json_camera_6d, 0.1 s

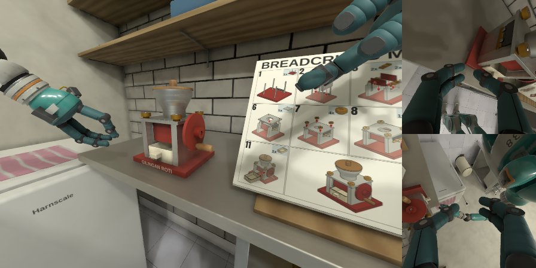R 113 -63 112, -87 50 -2, -11 -22 -97, 36, tips 0 -27 145, 12 26 146, -12 26 146. L -252 7 364, 52 58 63, 84 -47 -28, 15, tips 0 17 145, 12 -15 147, -12 -15 147. Base. Head 18 14. Camera 187, 0 -97 -24
{"right": {"position": [0.113, -0.063, 0.112], "rotation": [0.490, 0.836, -0.246, -0.107, -0.223, -0.969], "gripper": 0.036, "thumb": [0.000, -0.027, 0.145], "index": [0.012, 0.026, 0.146], "middle": [-0.012, 0.026, 0.146]}, "left": {"position": [-0.252, 0.007, 0.364], "rotation": [-0.135, -0.672, 0.728, 0.841, -0.466, -0.275], "gripper": 0.015, "thumb": [0.000, 0.017, 0.145], "index": [0.012, -0.015, 0.147], "middle": [-0.012, -0.015, 0.147]}, "base": [0.000, 0.000, 0.000], "head": [0.316, 0.245]}

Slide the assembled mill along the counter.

{"right": {"position": [0.062, -0.042, 0.126], "rotation": [0.696, 0.708, -0.122, -0.066, -0.107, -0.992], "gripper": 0.036, "thumb": [0.000, -0.027, 0.145], "index": [0.012, 0.026, 0.146], "middle": [-0.012, 0.026, 0.146]}, "left": {"position": [-0.245, 0.014, 0.364], "rotation": [-0.041, -0.745, 0.665, 0.850, -0.376, -0.369], "gripper": 0.015, "thumb": [0.000, 0.017, 0.145], "index": [0.012, -0.016, 0.146], "middle": [-0.012, -0.016, 0.147]}, "base": [0.000, 0.000, 0.000], "head": [0.315, 0.245]}
